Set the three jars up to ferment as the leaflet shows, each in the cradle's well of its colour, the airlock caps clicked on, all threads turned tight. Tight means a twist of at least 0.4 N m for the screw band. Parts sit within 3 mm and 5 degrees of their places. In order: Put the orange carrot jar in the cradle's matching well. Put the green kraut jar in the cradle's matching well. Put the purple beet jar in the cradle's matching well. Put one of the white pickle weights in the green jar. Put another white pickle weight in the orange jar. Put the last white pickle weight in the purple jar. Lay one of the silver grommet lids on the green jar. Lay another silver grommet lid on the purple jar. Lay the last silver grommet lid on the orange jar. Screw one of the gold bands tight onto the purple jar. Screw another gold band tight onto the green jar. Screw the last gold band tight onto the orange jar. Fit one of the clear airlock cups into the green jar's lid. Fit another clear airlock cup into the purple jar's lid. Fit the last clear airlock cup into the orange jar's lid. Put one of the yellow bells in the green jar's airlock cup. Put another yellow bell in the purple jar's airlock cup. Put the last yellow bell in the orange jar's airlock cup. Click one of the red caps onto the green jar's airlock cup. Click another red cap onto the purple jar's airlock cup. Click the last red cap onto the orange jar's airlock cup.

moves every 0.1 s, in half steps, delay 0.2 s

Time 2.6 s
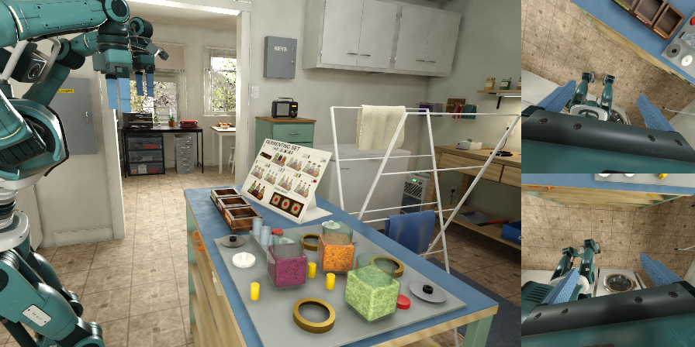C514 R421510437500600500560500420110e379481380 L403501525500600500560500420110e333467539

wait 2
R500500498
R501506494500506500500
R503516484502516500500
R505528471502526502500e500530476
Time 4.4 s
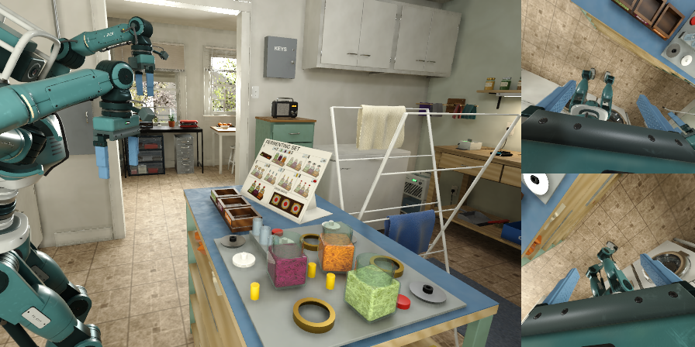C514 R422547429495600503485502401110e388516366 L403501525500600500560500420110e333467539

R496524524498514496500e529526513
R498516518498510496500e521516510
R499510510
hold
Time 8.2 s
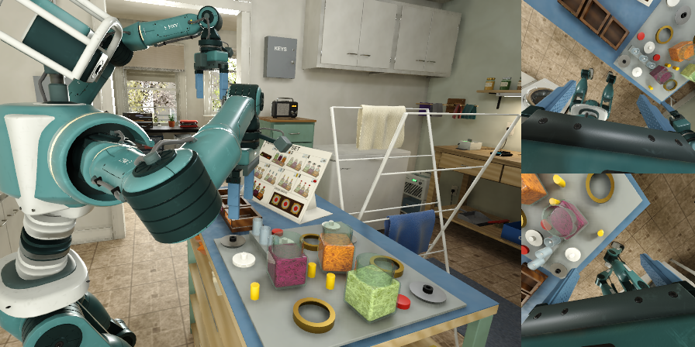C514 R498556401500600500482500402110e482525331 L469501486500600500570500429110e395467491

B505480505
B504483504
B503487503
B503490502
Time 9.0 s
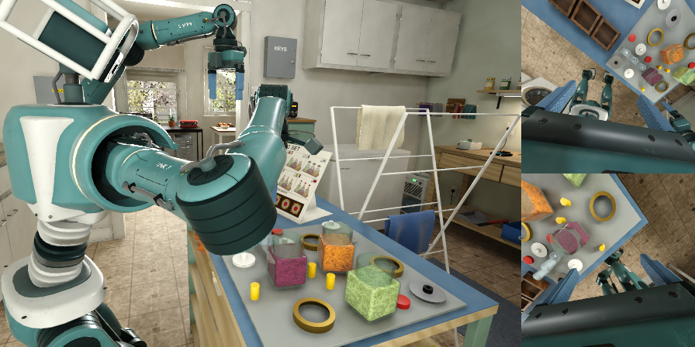C514 R510556396500600500484500401110e497525326 L479501481500600499572500430110e407467484

hold
hold
hold
hold
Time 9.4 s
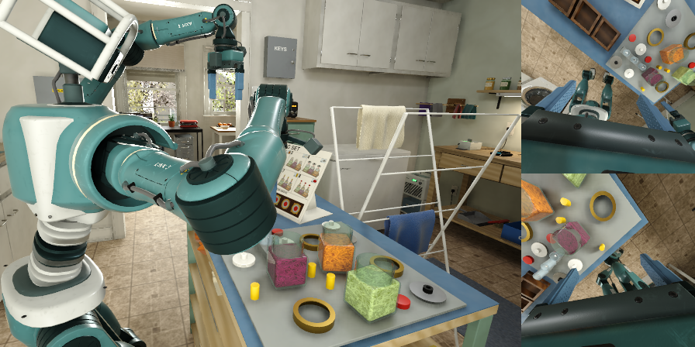C514 R510556396500600500484500401110e497525326 L479501481500600499572500430110e407467484

R502500502
R515506513 L494506505
R531514527 L485512509e482494522
R546520542 L473520516e467492537
R559526553 L462528524
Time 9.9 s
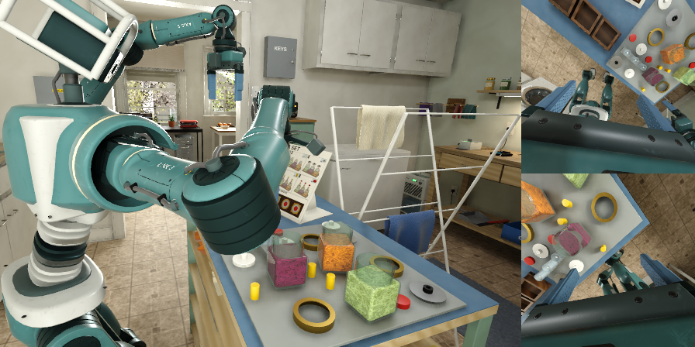C514 R513557399500600500484500401110e500526328 L478502481500600500572500430110e405466485

R572530562 L451536531
R579534569 L441544538
R583536575500500498500 L434550542e430502565
R585536577 L428554547e429514577
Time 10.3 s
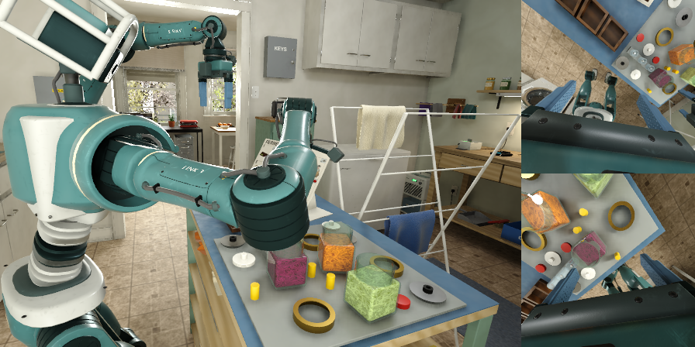C514 R528563412499600500484500401110e512532342 L468510488500600500572500430110e393464495

R587536576 L422558549e425524575
R585538573 L418560550e422526567
R576534565 L416562548e422538567
R568530558 L418560550
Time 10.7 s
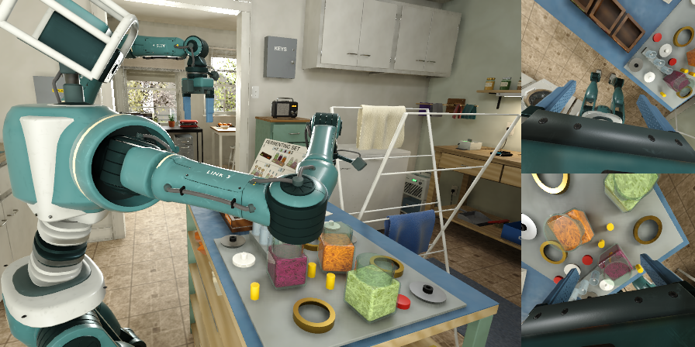C514 R545571428499600500484500401110e521539360 L451522498500600500572500430110e377468510

R557526549 L420560549
R544524538 L424556547e426552551
R526524522 L430552543e432556544
R513522511 L435548540e436548530
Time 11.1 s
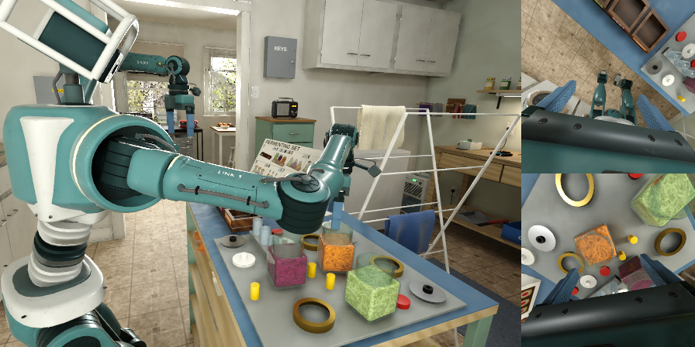C514 R556576438499600500484500401110e524541371 L436534507500600500572500430110e364475520

R504514502500500498500 L445540533
L456532526
L470524519e471536517
L481514512e483532516
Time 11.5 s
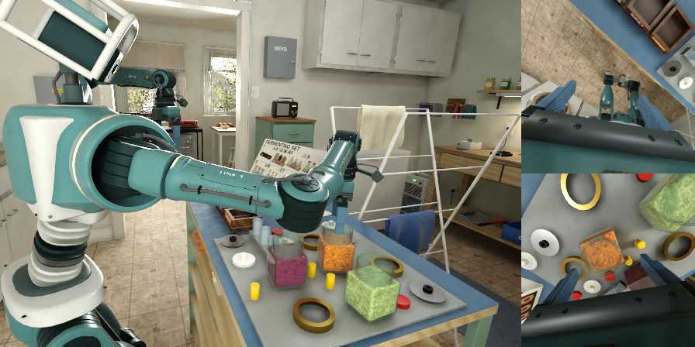C514 R558580440500600500484500401110e524542375 L423544516500600500572500430110e348487528

L490506505
hold
hold
hold
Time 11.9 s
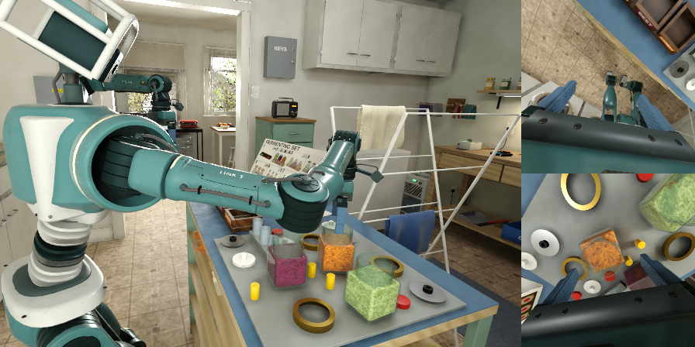C514 R559580440500600500484500401110e524542375 L420546517500600500572500430110e346492530

R505514510500496500500
R510528517500488500500
R507544513500482500500
R505550506500480500500
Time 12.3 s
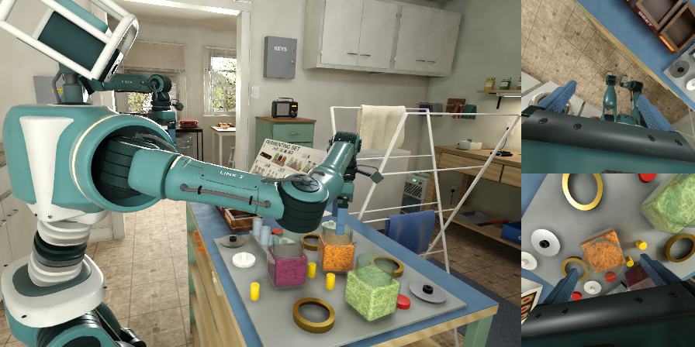C514 R559582441500600500487500401110e524543375 L420546517500600500572500430110e346492530

R502554500500484500500
R500552500500490500500
R500544500
R500536500
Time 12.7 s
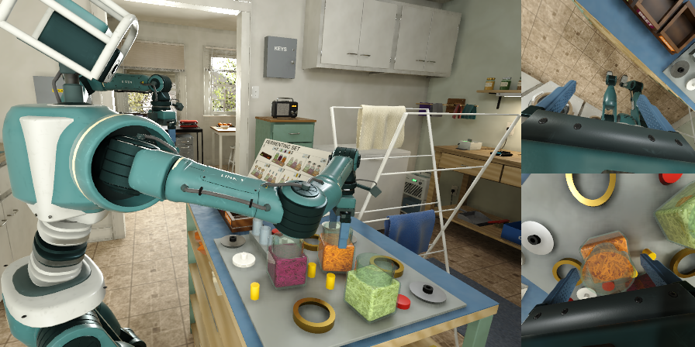C514 R560594443500600500500500400110e523547377 L420546517500600500572500430110e346492529

R500528500
R500520500
hold
hold
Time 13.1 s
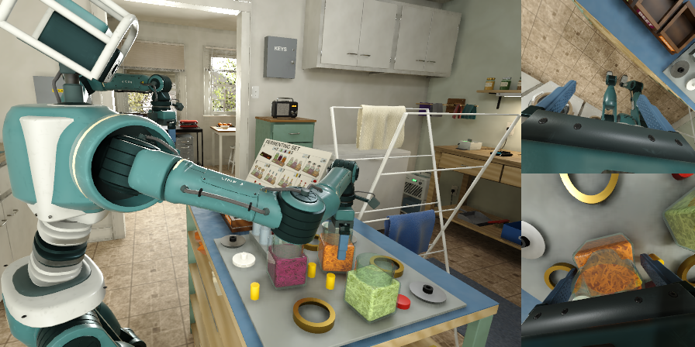C514 R560600443500600500500500400110e523549377 L420546517500600500572500430110e346492529

R500500500
hold
R500500500500500500460
R500500500500500500460
R500500500500500500460
R500500500500500500460
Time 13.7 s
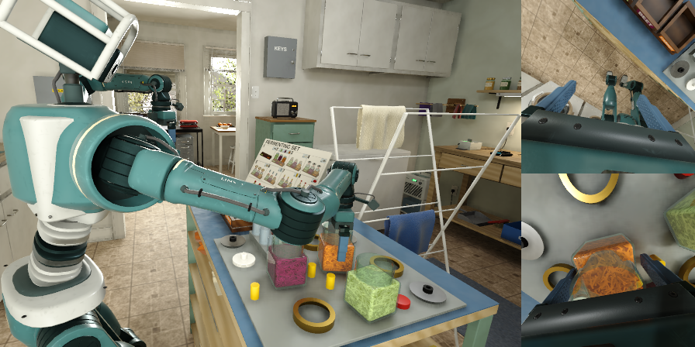C514 R560600443500600500500500400107e523549377 L420546517500600500572500430110e346492529

R500500500500500500460
R500500500500500500490
R500496500500500500490
R500480500500500500490
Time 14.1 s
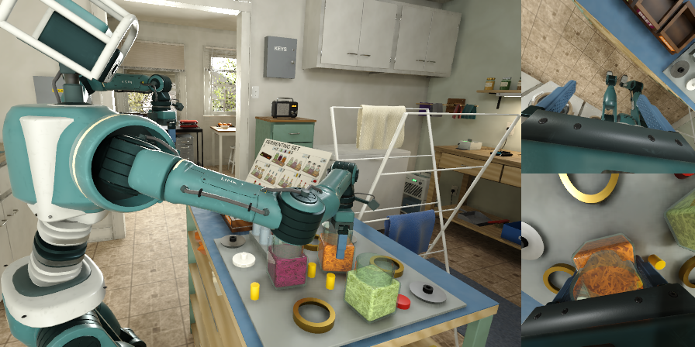C514 R560600443500600500500500400086e523549377 L420546517500600500572500430110e346492529

R500458500
R495434507
R487422513500498500500
R473424531500494500500
R458432546502492500500
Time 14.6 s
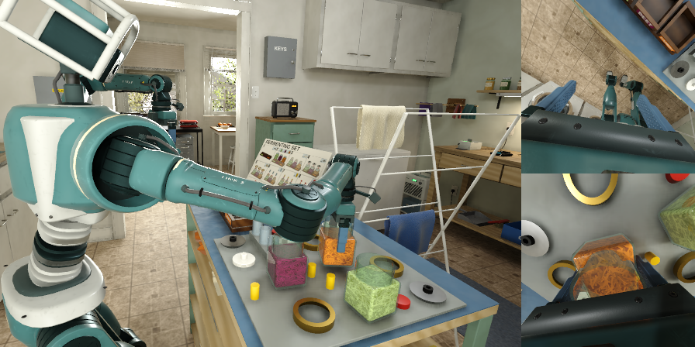C514 R560594443500600500500500400086e523547377 L420546517500600500572500430110e346492529

R443442559502492500500
R438450564500492500500e506470542
R434460568500490500500e506460546
R434466568500490500500e502464546
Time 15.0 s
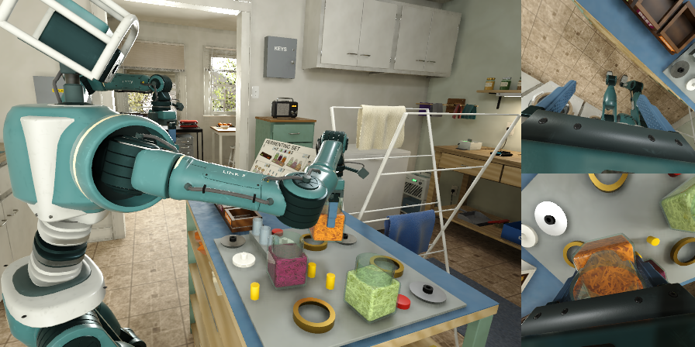C514 R550579453500600500505500400086e525541385 L420546517500600500572500430110e346492529

R432474572500490500500e499470552
R432480572500490500500e495472557
R430486571500490500500e492484561
R430490573502488500500e488492563
